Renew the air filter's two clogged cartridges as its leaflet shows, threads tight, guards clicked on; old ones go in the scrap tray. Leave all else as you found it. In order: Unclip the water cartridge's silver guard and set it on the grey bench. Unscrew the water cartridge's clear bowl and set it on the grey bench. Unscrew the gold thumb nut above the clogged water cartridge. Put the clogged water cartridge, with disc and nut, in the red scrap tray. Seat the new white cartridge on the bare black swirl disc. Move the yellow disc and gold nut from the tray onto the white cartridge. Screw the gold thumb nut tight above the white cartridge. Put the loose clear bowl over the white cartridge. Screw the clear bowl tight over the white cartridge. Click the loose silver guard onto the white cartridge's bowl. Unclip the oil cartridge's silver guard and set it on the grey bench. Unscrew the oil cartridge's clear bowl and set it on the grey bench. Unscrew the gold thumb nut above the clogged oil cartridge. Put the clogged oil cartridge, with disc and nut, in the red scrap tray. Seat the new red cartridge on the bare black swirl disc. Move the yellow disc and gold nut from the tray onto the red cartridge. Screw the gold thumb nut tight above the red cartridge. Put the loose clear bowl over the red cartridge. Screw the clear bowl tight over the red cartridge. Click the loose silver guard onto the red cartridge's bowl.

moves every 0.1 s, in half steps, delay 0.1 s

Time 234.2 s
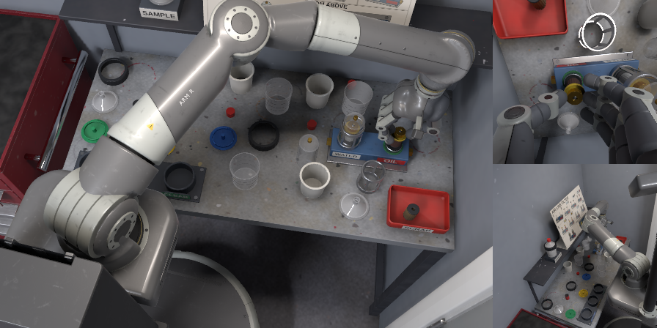C565 R590767398495600503407494536021t500477676i530519678m500521679r470519678e496680396

R502500498t500507495i500500498m500495496r500500498
Rt500513493i500496497m500490495r500496497
hold
Rt500513496i500495499m500487496r500495499
R500498500500492500500t500512496
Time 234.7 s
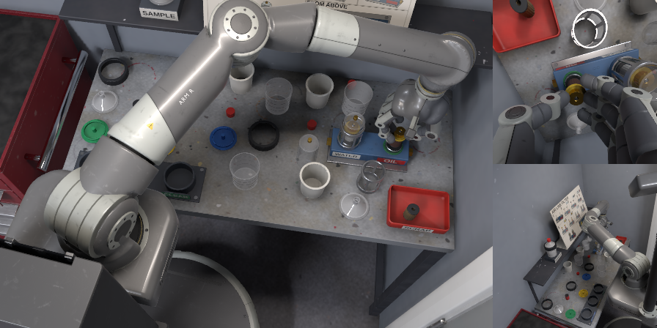C565 R590768398495600503411494544019t500480674i530515675m500523678r470515675e497681396

R500498502500454500500m500486496
R499498504500416500500t500512496i500498500m500485496r500498500
R499498504500398500500i500498500r500498500e510480488
R497500504500394500500t500513495i500498500m500484495
R497500504500394500500i500498500m500484495r500498500
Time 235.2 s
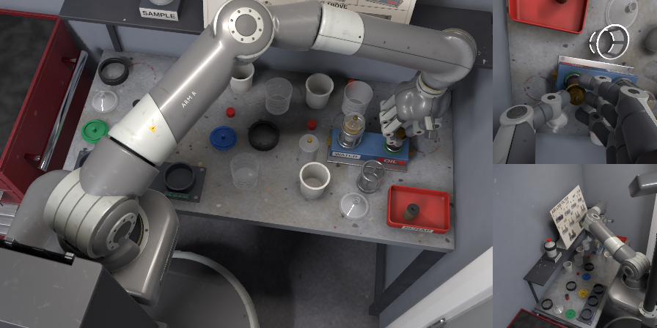C565 R591767398494600500400494493019t500481674i530511675m500523679r470511675e498677394

R495500503500394500500m500483495
R494500501500394500500t500514495
R494500501500394500500
R494500501500394502500
R494500499500394502500
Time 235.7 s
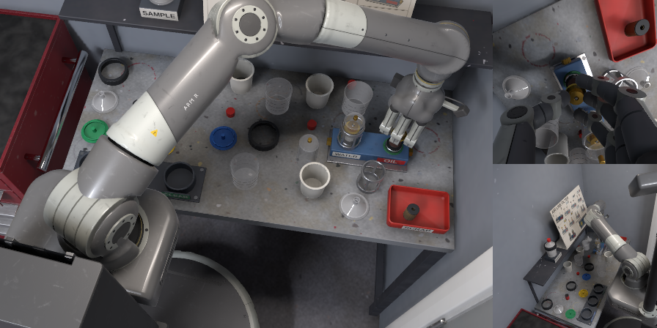C565 R590767399497600495454494412019t500481675i530509675m500523679r470509675e499669391

R492500499500396500500
R493500497500396500500i500499500m500482494r500499500
R493500497500394500500
R495500495500394500500
R495500493500394500500
